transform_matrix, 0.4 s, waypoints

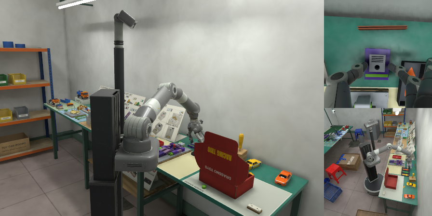R 438 656 840, 14 10 -98, 69 -72 2, 56, tips 0 -41 176, 30 125 157, 0 38 178, -30 125 157. Base. Camera 200 -1150 1558, -2 97 -24, 100 3 3
matrix: 0.712 0.689 0.140 0.438 0.681 -0.725 0.104 0.656 0.173 0.021 -0.985 0.840; gripper: 0.056; thumb: 0.000 -0.041 0.176; index: 0.030 0.125 0.157; middle: 0.000 0.038 0.178; ring: -0.030 0.125 0.157
base: 0.000 0.000 0.000

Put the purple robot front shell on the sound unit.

matrix: 0.711 0.689 0.140 0.437 0.681 -0.725 0.105 0.657 0.174 0.021 -0.985 0.840; gripper: 0.050; thumb: 0.000 -0.036 0.176; middle: 0.000 0.033 0.178
